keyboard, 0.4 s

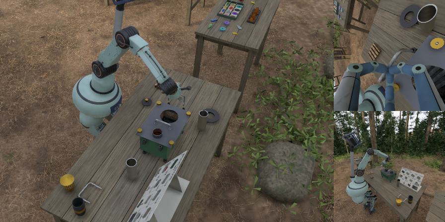R 118 1303 1417, 22 77 60, -34 64 -69, 3, tips 0 -14 132, 6 4 133, -5 4 133. Base. Camera 1575, 3 71 70, 100 -5 0

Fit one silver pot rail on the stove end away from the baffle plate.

> d2 f25 w3 x3
